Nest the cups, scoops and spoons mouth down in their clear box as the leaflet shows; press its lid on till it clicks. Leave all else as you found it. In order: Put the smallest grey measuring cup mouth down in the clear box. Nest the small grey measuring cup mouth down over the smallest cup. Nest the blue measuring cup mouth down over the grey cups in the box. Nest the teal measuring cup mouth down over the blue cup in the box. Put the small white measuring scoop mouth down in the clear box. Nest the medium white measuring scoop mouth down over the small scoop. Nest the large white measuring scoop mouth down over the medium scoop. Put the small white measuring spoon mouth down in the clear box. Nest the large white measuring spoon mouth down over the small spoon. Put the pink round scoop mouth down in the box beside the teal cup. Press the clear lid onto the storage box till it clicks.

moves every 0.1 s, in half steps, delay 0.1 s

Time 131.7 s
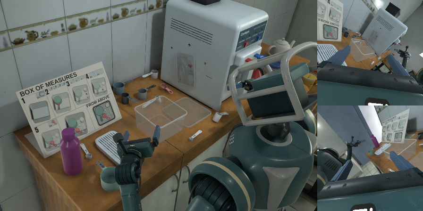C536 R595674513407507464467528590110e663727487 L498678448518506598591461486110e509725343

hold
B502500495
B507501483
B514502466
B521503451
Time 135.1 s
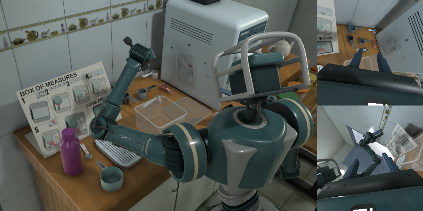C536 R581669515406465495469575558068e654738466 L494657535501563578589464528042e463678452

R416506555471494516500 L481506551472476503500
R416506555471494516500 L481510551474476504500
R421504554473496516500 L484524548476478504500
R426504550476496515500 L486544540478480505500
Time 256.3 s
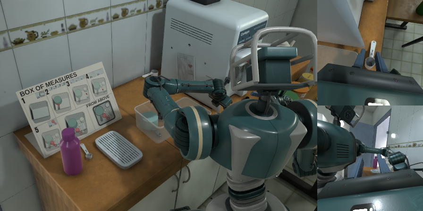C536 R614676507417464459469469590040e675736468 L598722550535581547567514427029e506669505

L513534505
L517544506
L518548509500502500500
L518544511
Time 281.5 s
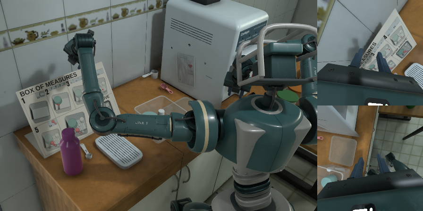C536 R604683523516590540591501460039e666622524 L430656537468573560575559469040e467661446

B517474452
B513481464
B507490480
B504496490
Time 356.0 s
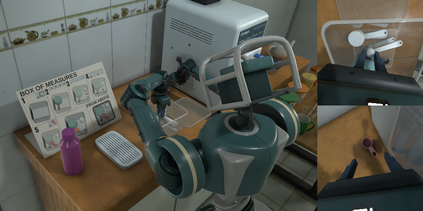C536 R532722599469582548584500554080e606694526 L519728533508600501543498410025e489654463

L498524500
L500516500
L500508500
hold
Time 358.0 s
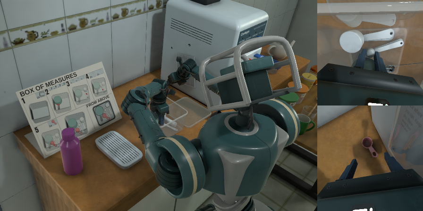C536 R532722599469582548584500554080e606694526 L519739532509600502543498410025e489660464

hold
hold
L500506500500500502510
L500504500500500502506
hold
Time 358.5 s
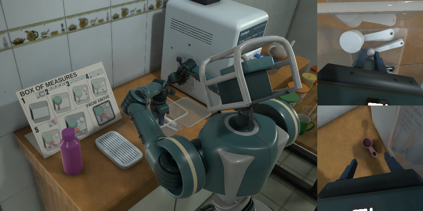C536 R532722599469582548584500554080e606694526 L519739533509600502543498410025e489660464

L500498500
L500494500
L500484500
L500460500
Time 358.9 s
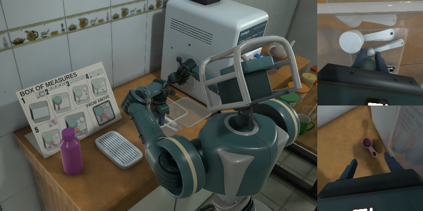C536 R532722599469582548584500554080e606694526 L519739532508600502543498410031e489660464

L500436500
L500416500e499448489
L500404500500500498500e499444487
L499406498505502495500e486446480
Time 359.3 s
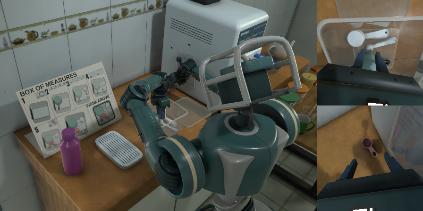C536 R532722599469582548584500554080e606694526 L519723533508600502543499410031e488649462

L495418495510506492529
L489438493517508488500
L488452491525510483500
L486460488529512482500
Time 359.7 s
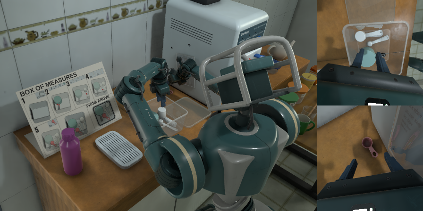C536 R532722599469582548584500554080e606694526 L518708532514599510540503408039e483642457

L484464488529512482500
L484464488530514481500
L483464487530514481500
L483464487529512482500
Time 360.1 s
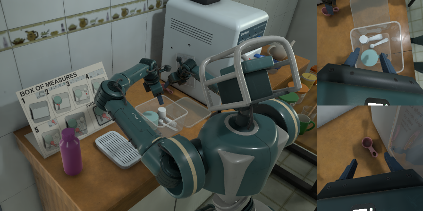C536 R532722599469582548584500554080e606694526 L515700529529591529532519407060e468641444

L485464486529512482500
L485464486530514481500
L483464485530514481500
L481462485530512481500
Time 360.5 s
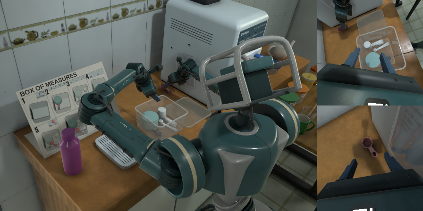C536 R532722599469582548584500554080e606694526 L511690526547575546526538411060e454648429

L483462484530512481500
L483462484529514482500
L483462484529514482500
L483460484531514481500
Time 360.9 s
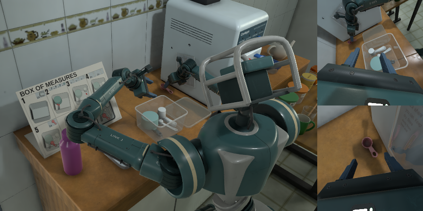C536 R532722599469582548584500554080e606694526 L508683523560559555524551418060e449656421

L483462484530512481500
L482462481530512481500
L484460482529514482500
L482460481531514483500
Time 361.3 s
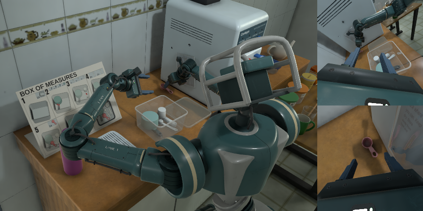C536 R532722599469582548584500554080e606694526 L504673518574532559526567430060e446669413

L484460482530514481500
L484464482527512482500e501536488
L486466482527512484500e502528492
L489474487519508488500e503524497
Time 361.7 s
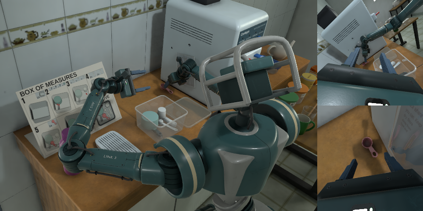C536 R532722599469582548584500554080e606694526 L500664514583509556529577444060e446677410

L494482492513506491500
L497492495
hold
hold
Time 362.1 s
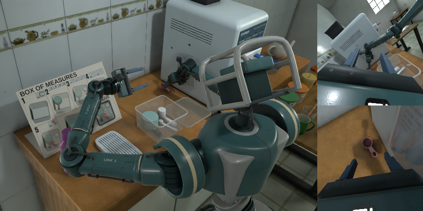C536 R532722599469582548584500554080e606694526 L499661512585500553532580449060e446680410

hold
R497512503
R492526506500498500500
R489542512
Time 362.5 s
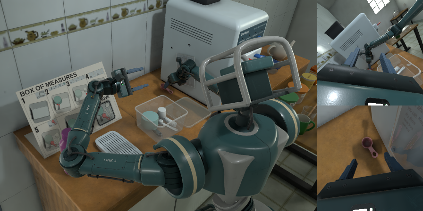C536 R531724599469582548584500554080e605694525 L499661512585500553532580449060e446680410

R486550515500498500500
R484548517
R485538517
R490524514
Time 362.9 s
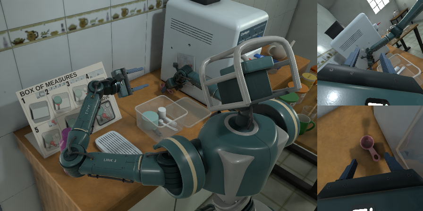C536 R528735603469582548584500555080e598694524 L499661512585500553532580449060e446680410

R493514511
hold
hold
hold
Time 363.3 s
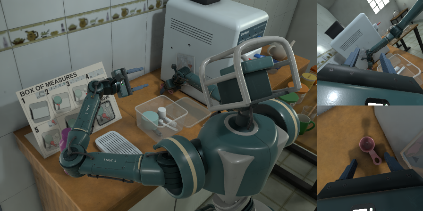C536 R527737604469582548583500555080e595693523 L499661512585500553532580449060e446680410

hold
R500502500
R500504500
R500506500
R500508500
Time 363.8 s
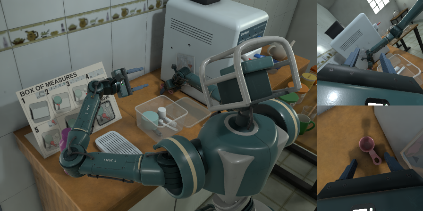C536 R527737604469582548584500555080e596694523 L499661512585500553532580449060e446680410

R500508500
R500508500
R500508500
R500500500
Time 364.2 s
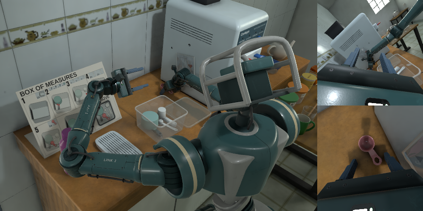C536 R527739604468582548584500555080e595694523 L499661512585500553532580449060e446680410

hold
hold
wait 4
R500498500500500500460
R500498500500500500460
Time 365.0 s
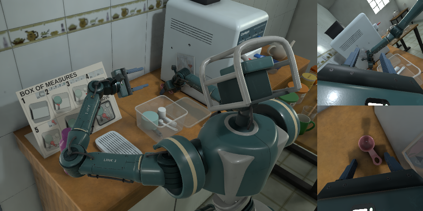C536 R527739604469582548584500555078e595694523 L499661512585500553532580449060e446680410

R500498500500500500460
R500500500500500500460
R500500500500500500460
R500500500500500500460
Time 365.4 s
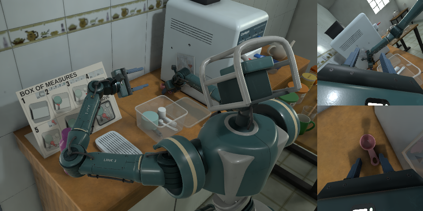C536 R527738604469582548584500555042e595694523 L499661512585500553532580449060e446680410

hold
hold
hold
hold
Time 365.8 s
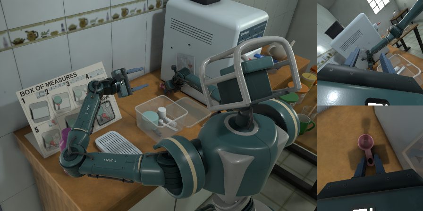C536 R527738604469582548584500555024e595694523 L499661512585500553532580449060e446680410

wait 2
R500490500
R500478500
R499460498500500502500
R497446489497500503500
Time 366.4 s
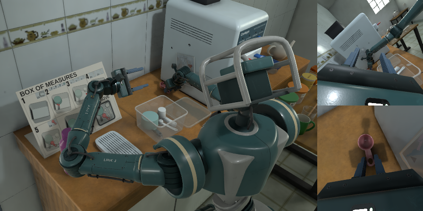C536 R527733604468582548584501555024e596693524 L499661512585500553532580449060e446680410

R495442472490498508500
R492446457484498515500
R490450442478498521500
R488454431473498524500
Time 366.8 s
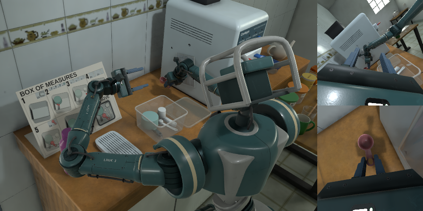C536 R526723597461583541583512555024e601692525 L499661512585500553532580449060e446680410

R487452427473498524500
R487454427473498524500
R488452425471498526500
R488452425471498526500
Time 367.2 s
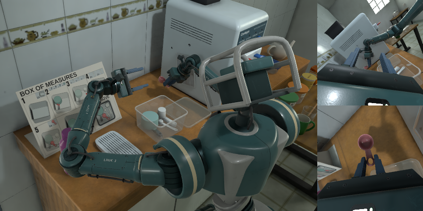C536 R523712581445580524577537551024e607696525 L499661512585500553532580449060e446680410

R487452427473498524500e511524490
R487450427473498526500e505526489
R488450425471498526500
R487450427473498524500
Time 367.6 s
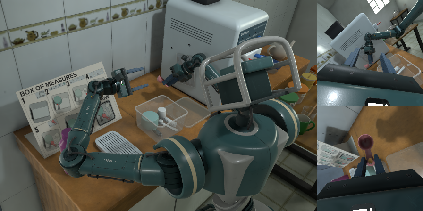C536 R521700563429570505566563540024e611702523 L499661512585500553532580449060e446680410

R487448427473498526500
R489448427473498526500
R489448427473498524500
R489448429473496524500
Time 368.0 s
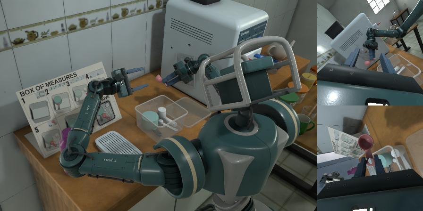C536 R519688547417555492552581527024e611707520 L499661512585500553532580449060e446680410

R489448429473496526500
R491446430473498526500e483532475
R491444428473498524500
R491446430473498524500
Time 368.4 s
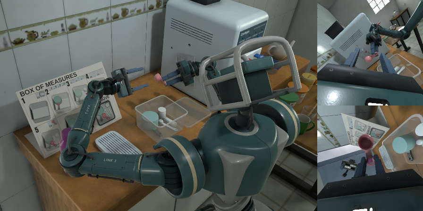C536 R517676531409536481535593509024e608714515 L499661512585500553532580449060e446680410

R491446430473498526500
R492448432475498525500
R494448435476498523500
R494454441478498521500
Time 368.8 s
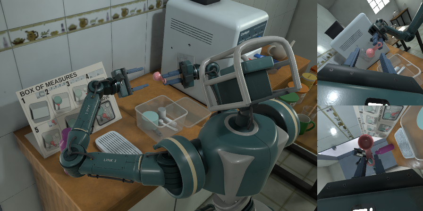C536 R516666518404516476519598493024e605718510 L499661512585500553532580449060e446680410

R495466455484498517500e474520471
R497478472489498510500
R499488487495500505500
hold
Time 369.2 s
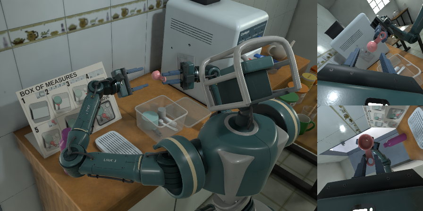C536 R515659509404503474508598482024e600722504 L499661512585500553532580449060e446680410

R500500500
hold
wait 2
L506500501500498502500
L512502503497498503500
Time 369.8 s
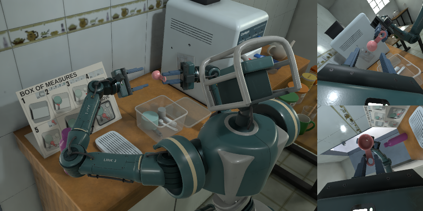C536 R515659509404503474508598482024e600723504 L499661512585500553532580449060e446680410

L519504505496496507500
L529504507496496507500
L532504514497496505500
L534504519497498503500
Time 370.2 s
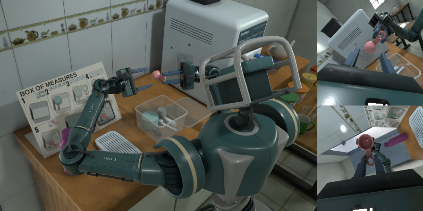C536 R515659509404503474508598482024e600723504 L504662514583506555530580447060e446678411

L534504521
L530502520
L519500515
L510502509
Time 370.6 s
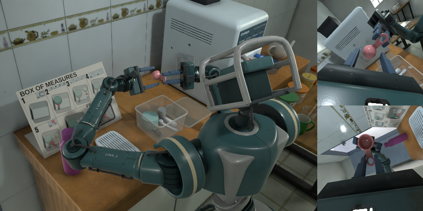C536 R515659509404503474508598482024e600723504 L511662518583507556529580447060e447677416

L505502503
L502500500
hold
L500500500500500500473
hold
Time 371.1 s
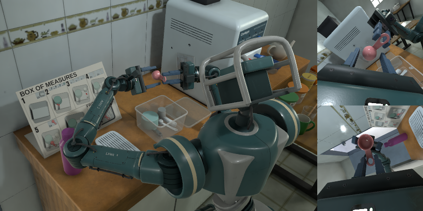C536 R515659509404503474508598482024e600723504 L512663519583507556529580447060e448677417

L500500500
hold
hold
hold
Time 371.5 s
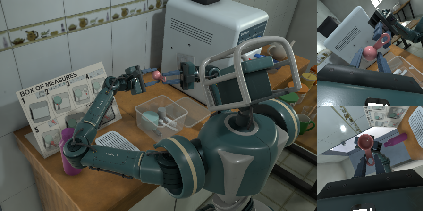C536 R515659509404503474508598482024e600723504 L512662519583507556529580447041e448677417

hold
hold
L500502498500500500490
hold
L500500500
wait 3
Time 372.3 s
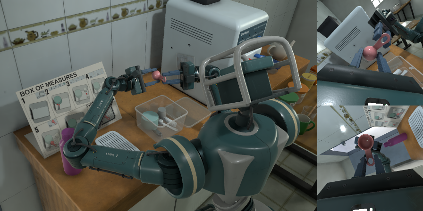C536 R515659509404503474508598482024e600722504 L512662519583507556530580447040e448677417

hold
R500500500500500502512
hold
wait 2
R506500501 L497500497
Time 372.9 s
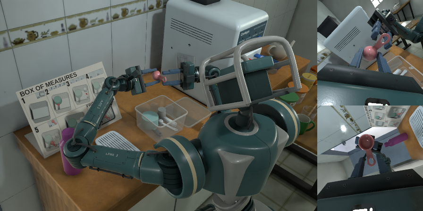C536 R515659509404502474507598482036e600723504 L512663519583507556529580447040e448677417

R516500504500500498500 L493502494500500502500
R529504507505498497500 L491506494495498505500
R539510508510498494500 L489514493489496510500
R542520506515496487540 L495524497482494514500
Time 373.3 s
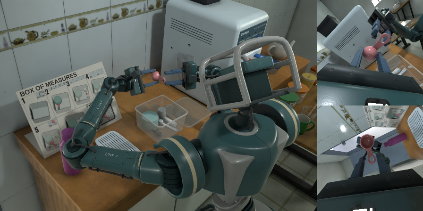C536 R518659510404504473509598483036e603723505 L510663518582509556528579446040e447676416

R534528502521494482540 L501534502477492519500
R529534501526492480540 L505542505474490522500
R527536500530492479537e517488516 L505542503471490524500e502442507
R527536500531492477500e525478523 L507542504471490524500e505440514
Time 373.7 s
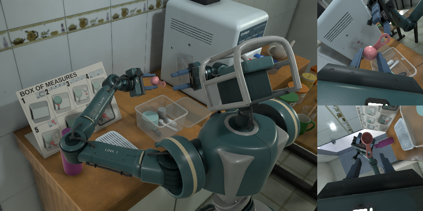C536 R526665511406519471521598499058e610720510 L510671518576529558521573435040e446668415

R525536500529490476500 L507542504473492524500e510444519
R527538500529490476500 L508542502471492524500
R527538500528492478500 L505542503471490524500
R527534500530492479500 L506542501473490524500
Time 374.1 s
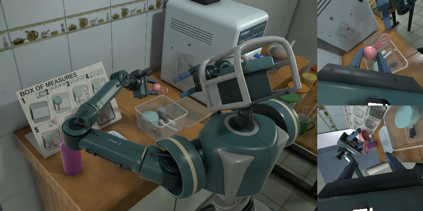C536 R532675511415544473538589525086e617714515 L512681519563557553513559420040e449653420

R526536502530492479500 L506540501473490524500
R528536503528492478500 L506540501471490524500
R528534503529492476500 L506540500471490524500
R528534505531492477500e536464519 L506540500471490524500
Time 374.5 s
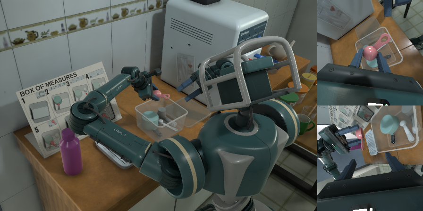C536 R538682511425563480550574546086e622709519 L513691519546578543510543410040e455644428

R526534504528492478500e544456521 L506538500471490524500
R528534505528492478500e545456519 L506538500473490524500
R528534505528492478500e533464514 L504538499473490524500
R528532503528492478500e526466511 L504538499472492522500
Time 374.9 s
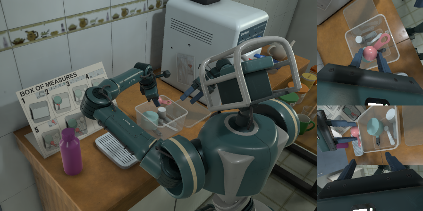C536 R544690512438578493557552564086e631700523 L514699519527592528511526404040e464638438

R530532505528492478500e526462511 L505538497471492524500
R530532505531492477500e526458513 L507538498473490524500
R530532505530492479500e520460509 L504534499476490523500
R527530507528492478500e517466508 L502526499479494518500
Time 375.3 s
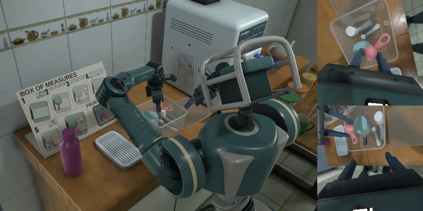C536 R551697513452587508560526576086e637692525 L514707518508599509515508401040e475637449

R525528506526494480500e511466507 L502518499485496511500
R520522503521494482500e506474508 L502510499492496506500
R516514502515496489500
R508508502508498494500 L500500500
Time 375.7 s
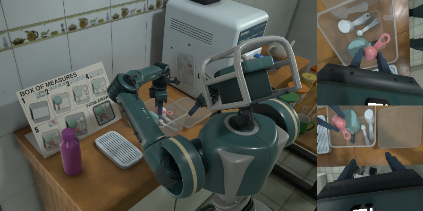C536 R556703514464591522558503581086e639687526 L515711518500600500518500402040e480638453

hold
R500500500
R500500500500500500500
hold
Re503494497 L506502501498502501500
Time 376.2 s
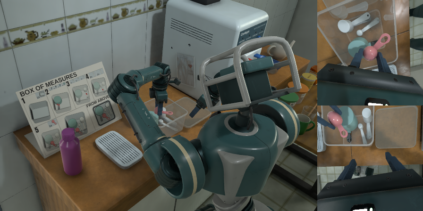C536 R556703515465591524558500582086e638687526 L515711518500600500518500402040e480638453

L513506505495504505500
L521520507494504509500
L525538508491504510500
R500500500 L519552507492504508500
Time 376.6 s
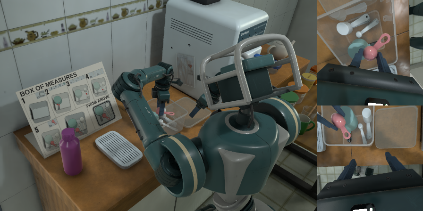C536 R556704515465591524558500582086e639686526 L517713519497600497516497401040e484638456

L510566502497502505500
L502572500
L500572500
L500562500
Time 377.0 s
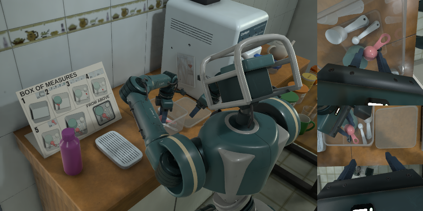C536 R556704515465591524558500582086e639686526 L520726520492599493514494401040e488646462

L500548500
L500534500
L500526500
L500520500
